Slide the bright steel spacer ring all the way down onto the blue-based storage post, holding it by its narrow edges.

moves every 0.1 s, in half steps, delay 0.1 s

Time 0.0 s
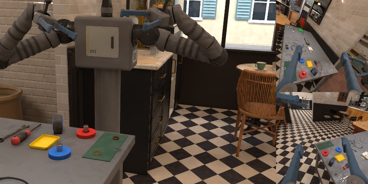C516 R423534598569529434441471425124e324577660 L495517576428507431433466566124e602562650

hold
Le496508495
Le491518487
Le485530479
L500504494500500497460e485528476
L496522477502502490460
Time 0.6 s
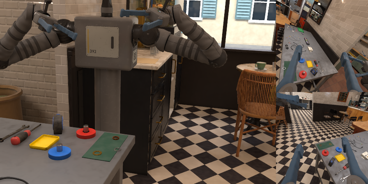C516 R423534598569529434441471425124e324577660 L495517576428507431433466566124e601564649

L492542457504504480460
L486566435506506471460e511436488
L486584417507508462460e501440470
L486598404508508457461e482466442
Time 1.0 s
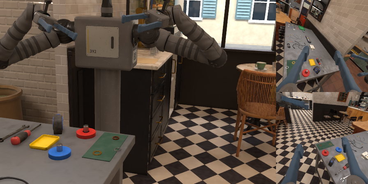C516 R423534598569529434441471425124e324577660 L494521571427514433432470567079e601562646

L488606397509508452500e462496416
L484612395509510450500
L482616397511510448500
L481618398511510448500
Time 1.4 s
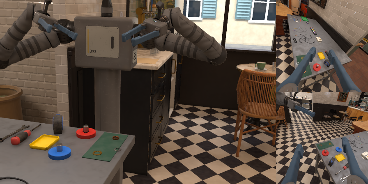C516 R423534598569529434441471425124e324577659 L492537556430533437430484569040e597559636

L482618399511510448500
L485620402509510450500
L486620404508510448500
L486624407508510448500
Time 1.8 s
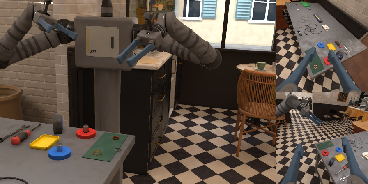C516 R423534598569529434441471425124e324577659 L489555540438554444432498573040e587561621

L486626410510510447500
L487628414511508448500
L489630417509508450500
L492634423508508448500
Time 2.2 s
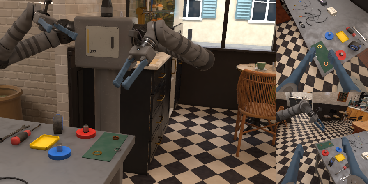C516 R423534598569529434441471425124e324577659 L487574526452572450438512577040e576560610

L493638430508508451500
L493642440506508455500
L494640450506506464500
L497626466
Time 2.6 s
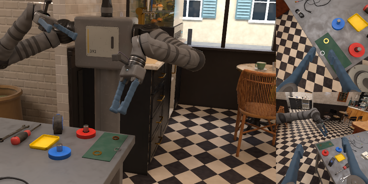C516 R423534598569529434441471425124e324577659 L485595515470585456447523581040e563559601

L497602479
L499568490
hold
hold
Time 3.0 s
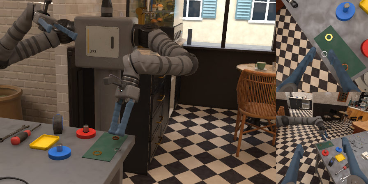C516 R423534598569529434441471425124e324577660 L485612510478588458451527583040e556564598

hold
hold
hold
L505510485
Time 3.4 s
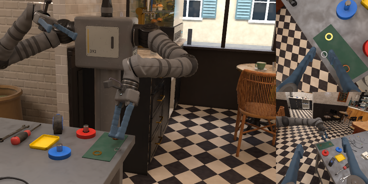C516 R423534598569529434441471425124e324577660 L485614510478588457450528582040e556565598

L511520472
L511534467
L509540471
L506532482
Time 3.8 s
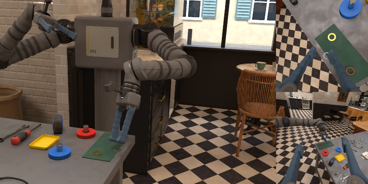C516 R423534598569529434441471425124e324577660 L486617506478588458450527582040e555566598

hold
L502508496
hold
hold
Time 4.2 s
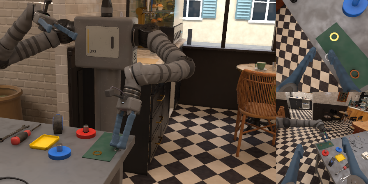C516 R423534598569529434441471425124e324577660 L487620505478588458450527582040e553567598

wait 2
L500504500
L500510500
L500514500
L500516500
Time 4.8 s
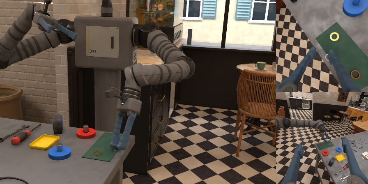C516 R423534598569529434441471425124e324577660 L487621505478588457450528582040e553568598

L500516500
L500516500
L500500500
hold
